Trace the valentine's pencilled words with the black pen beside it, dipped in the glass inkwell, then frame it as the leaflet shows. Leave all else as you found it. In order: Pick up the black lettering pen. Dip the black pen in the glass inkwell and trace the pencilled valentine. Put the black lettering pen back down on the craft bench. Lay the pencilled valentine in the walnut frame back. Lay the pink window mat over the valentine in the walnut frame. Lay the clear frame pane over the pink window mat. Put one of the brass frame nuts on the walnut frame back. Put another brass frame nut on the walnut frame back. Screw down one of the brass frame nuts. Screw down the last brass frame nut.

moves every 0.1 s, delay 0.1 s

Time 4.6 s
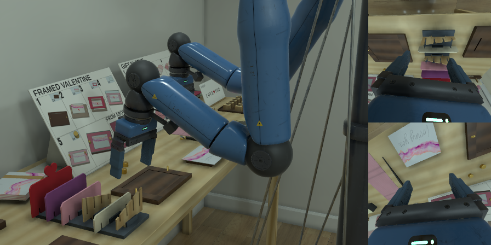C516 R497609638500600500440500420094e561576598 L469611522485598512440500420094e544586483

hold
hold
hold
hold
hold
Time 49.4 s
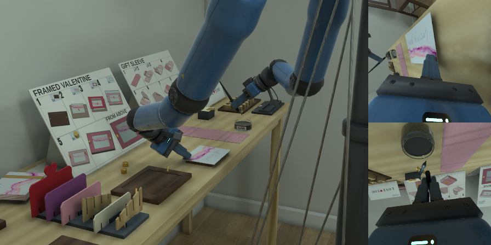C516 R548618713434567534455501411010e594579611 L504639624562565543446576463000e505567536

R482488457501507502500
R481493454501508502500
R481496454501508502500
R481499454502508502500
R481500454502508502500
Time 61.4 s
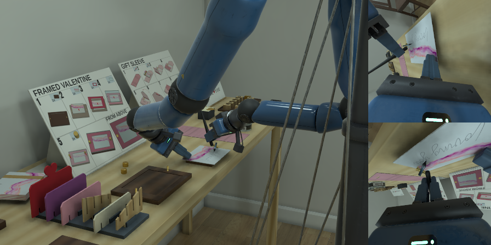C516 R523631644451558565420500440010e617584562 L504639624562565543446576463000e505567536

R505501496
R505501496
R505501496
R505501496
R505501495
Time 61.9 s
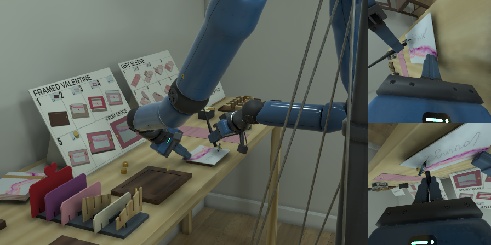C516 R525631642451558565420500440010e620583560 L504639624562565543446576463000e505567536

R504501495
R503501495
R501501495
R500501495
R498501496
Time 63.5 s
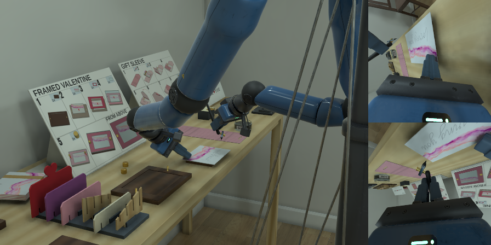C516 R527619650457568560421504439010e610585563 L504639624562565543446576463000e505567536

R507494548491494491500
R509498549492492495500
R512500548493491498500
R515501548495490499500
R517501547497490501500
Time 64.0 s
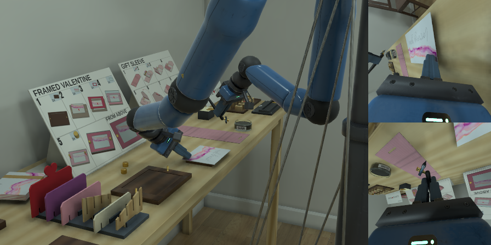C516 R532617676458580542431502428010e593586584 L504639624562565543446576463000e505567536

R519501546498490504500
R523502544501489505500
R526503543503489506500
R528505541505490507500
R529507539507491507500
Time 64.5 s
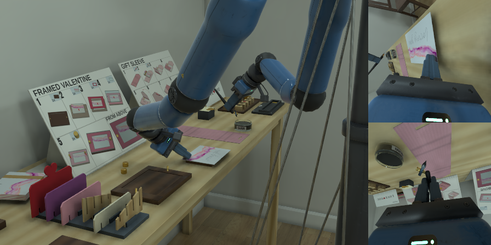C516 R544618700443576532447497415010e593581605 L504639624562565543446576463000e505567536

R527507534506492506500
R522505528505494505500
R512503516503497503500
hold
R500500500
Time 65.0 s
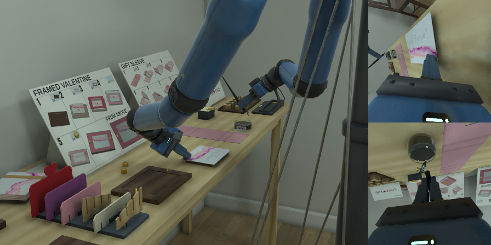C516 R556621714433567532457499410010e597577616 L504639624562565543446576463000e505567536

hold
R498501501
R491506504
R485511507
R486515506
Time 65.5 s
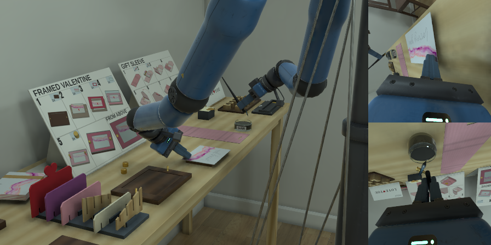C516 R553622715433567532457500410010e596576618 L504639624562565543446576463000e504567536

R490517505
R496518503
R499516501
R500509500
hold
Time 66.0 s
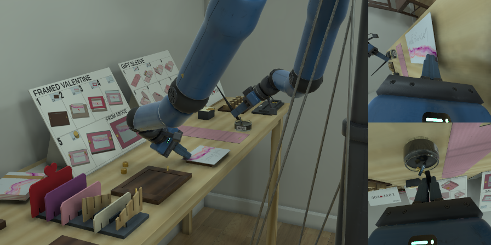C516 R550631717433567532457500410010e594574621 L504639624562565543446576463000e505567536

hold
R500501500
R500501500500499500500
R500499500
R500492500
R500484500
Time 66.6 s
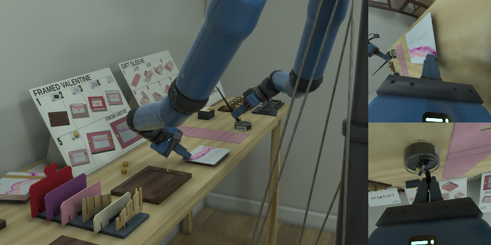C516 R550631717433567531458500409010e595574620 L504639624562565543446576463000e504567536

R499477500
R497474498500501499500
R490478488498503497500
R482484475496506496500
R476488466495508495500
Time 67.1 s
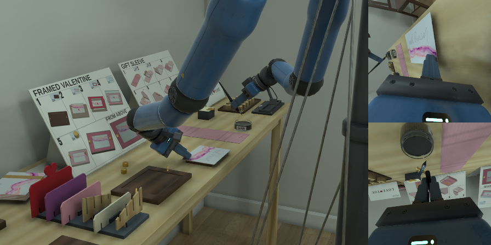C516 R547619713436570532454500411010e593578613 L504639624562565543446576463000e504567536

R473491461494509494500
R473494459495509493500
R476496457497509494500
R480498455499510496500
R482499454500511497500
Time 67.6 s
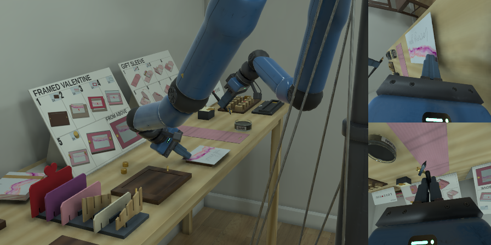C516 R534615690451579537439499421010e590584593 L504639624563565543446576463000e504567536

R485500454502510498500
R488500453504509499500
R491500453505509501500
R493502452507509504500
R495506453508507507500
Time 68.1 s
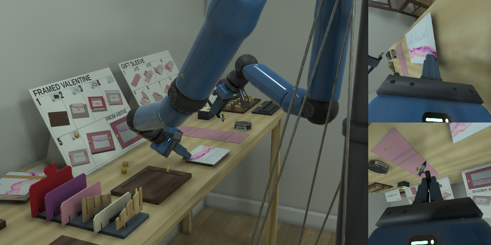C516 R527614664461577551425505434010e601586571 L504639624562565543446576463000e504567537

R497510454508504509500
R499515455508503511500
R500519459508502512500
R500521472506501509500
R500521487
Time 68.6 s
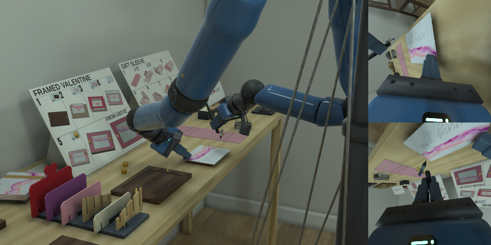C516 R526622640453560565420501440010e622582560 L504639624562565543446576463000e504567537

R499519496500500501500
R499516500
R500509501
hold
R500500500
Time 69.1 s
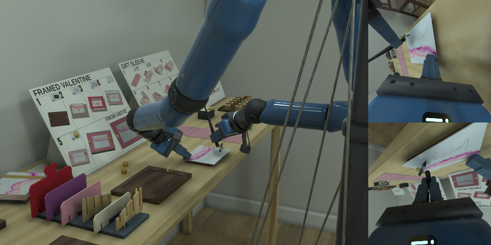C516 R526629638451558565420500440010e622582560 L504639624562565543446576463000e505567536

hold
hold
R500502501
R500504501
R500504501
hold
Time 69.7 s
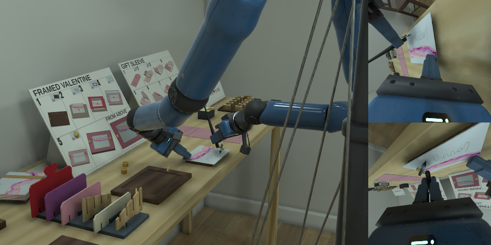C516 R526631639451558565420500440010e622582560 L504639624562565543446576463000e505567536

R498500501
R497500501
R497500502
R498500503
R498500503
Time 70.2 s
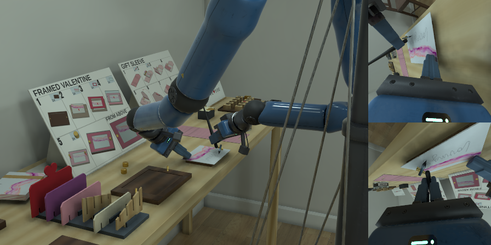C516 R525631639451558565420500440010e621582561 L504639624562565543446576463000e505567536

R499500503
R499500503
R499500503
R499500503
R499500503
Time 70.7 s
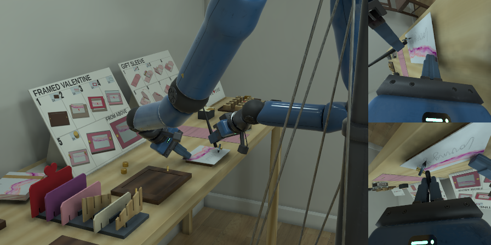C516 R525631641451558565420500440010e620583561 L504639624562565543446576463000e505567536

R499500503
R500500504
R500500503
R499500503
R498500503
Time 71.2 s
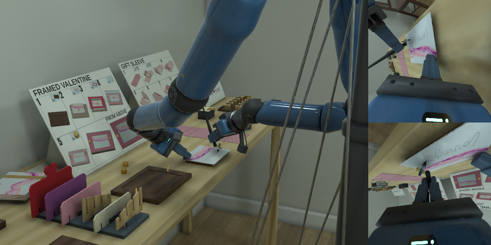C516 R524631643451558565420500440010e619583561 L504639624562565543446576463000e505567536

R499500503
R499500503
R498500503
R498500503
R499500503
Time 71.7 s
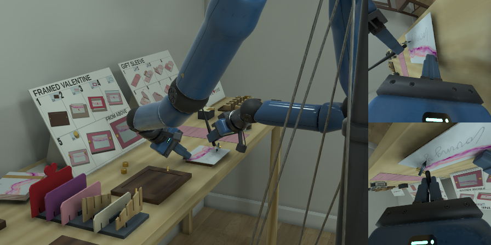C516 R524631644451558565420500440010e617584561 L504639624562565543446576463000e505567536

R499500503
R498500502
R498500502
R499500503
R499500503
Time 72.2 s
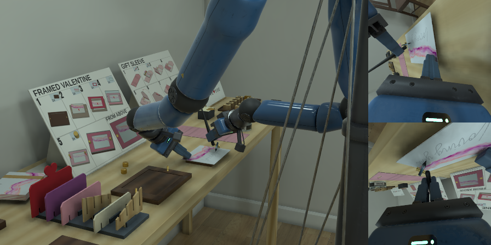C516 R523631645451558565420500440010e616584562 L504639624562565543446576463000e505567536

R499501503
R499501503
R499501503
hold
hold
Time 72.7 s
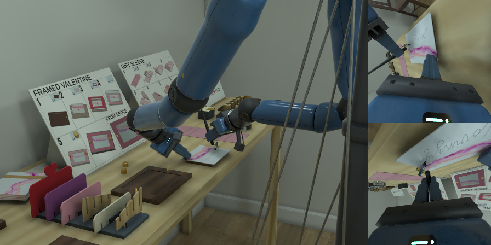C516 R522631646451558565420500440010e615584562 L504639624562565543446576463000e504567537

R501501498
R502501496
R503501495
R504501495
R505501497
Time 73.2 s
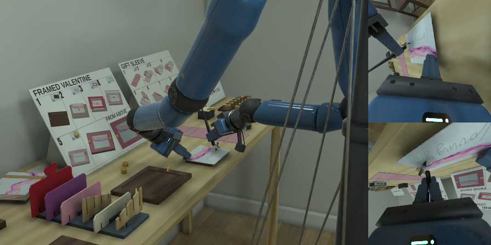C516 R524631645451558565420500440010e617584561 L504639624562565543446576463000e505567536

R504501499
R503501501
R502500503
R501500504
R499500504
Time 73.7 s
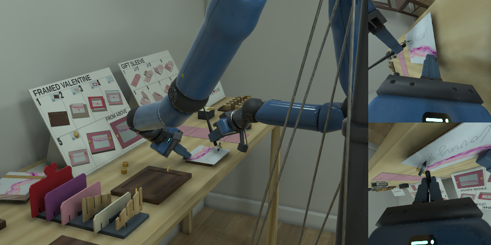C516 R525631645451558565420500440010e617583560 L504639624562565543446576463000e504567537

R497500504
R497500503
R497500502
R497500502
R497500502
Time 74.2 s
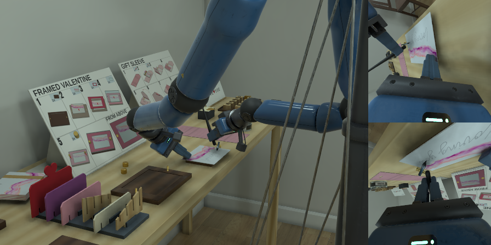C516 R524631646451558565420500440010e616584561 L504639624562565543446576463000e505567536

R497500501
R497501500
R497501499
R500501498
R502501498
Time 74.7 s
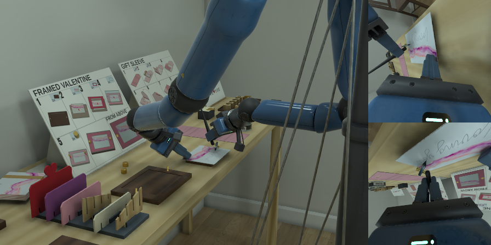C516 R523631646452558565420500440010e615584562 L504639624562565543446576463000e505567536

R504501500
R504501501
R502500503
R500500504
R499500504
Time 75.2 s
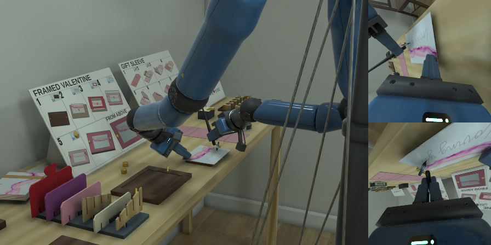C516 R524631647451558565420500440010e615584561 L504639624562565543446576463000e504567536

R498500504
R498500504
R498501503
R501501500
R503501498
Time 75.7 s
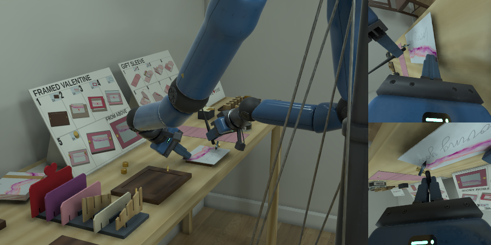C516 R523631648451558565420500440010e615584562 L504639624562565543446576463000e505567537

R505501497
R505501497
R505501498
R504501499
R503501500
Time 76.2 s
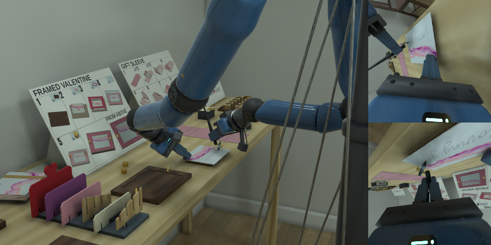C516 R526631647451558565420500440010e616583560 L504639624562565543446576463000e504567537

R502501501
R500500502
R498500504
R497500504
R497500503
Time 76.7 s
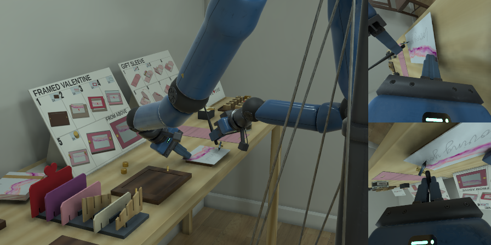C516 R526631648452558565420500440010e616584560 L504639624562565543446576463000e505567536

R498500503
R498500503
R497500503
R497500503
R497500503
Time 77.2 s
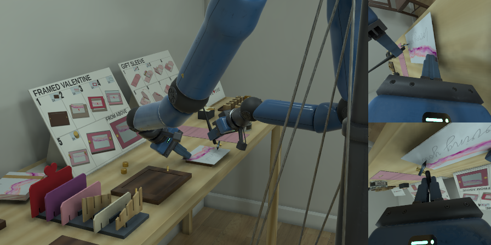C516 R524631649452558565420500440010e614584561 L504639624562565543446576463000e505567536

hold
R501501500
R504501497
R506501496
R506501497
